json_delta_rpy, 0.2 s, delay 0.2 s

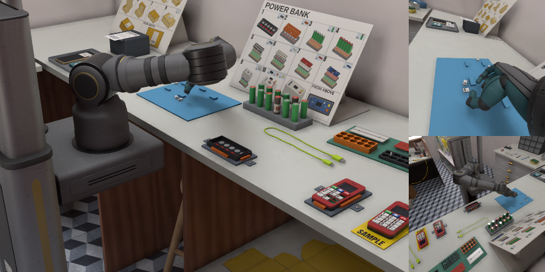R 433 158 38, -37 30 -88, 65 76 -1, 11, tips 15 23 91, 14 56 92, 5 36 62. Base. Camera -500 -1088 640, 57 70 -44, 78 -63 0

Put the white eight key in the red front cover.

{"arm": {"position": {"x": -0.5, "y": 1.3, "z": -1.9}, "rotation": {"roll": -0.1, "pitch": 0.0, "yaw": 0.2}}}
